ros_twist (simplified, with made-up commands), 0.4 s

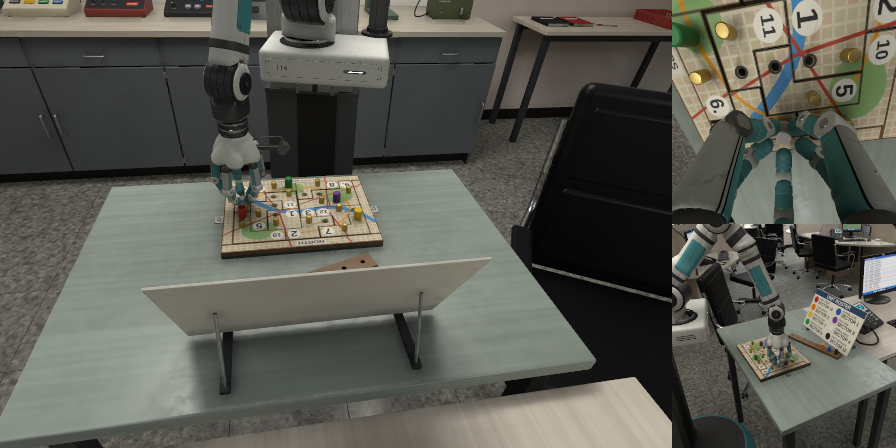R 458 -99 56, 0 0 -100, 65 -76 0, 24, tips 0 -19 146, 18 -6 146, 12 16 146, -12 16 147, -19 -6 146. Base. Camera 1196 141 568, -79 -3 -62, -7 100 4

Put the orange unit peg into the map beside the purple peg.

twist: {linear: {x: 0.000, y: -0.001, z: 0.026}, angular: {x: 0.00, y: 0.00, z: 0.00}}
gripper: {position: 0.023}
thumb: {thumb_x: 0.000, thumb_y: 0.000, thumb_z: 0.000}
index: {index_x: 0.000, index_y: 0.000, index_z: 0.000}
middle: {middle_x: 0.000, middle_y: 0.000, middle_z: 0.000}
ring: {ring_x: 0.000, ring_y: 0.000, ring_z: 0.000}
little: {little_x: 0.000, little_y: 0.000, little_z: 0.000}
cmd_vel: {linear: {x: 0.000, y: 0.000}, angular: {z: 0.000}}
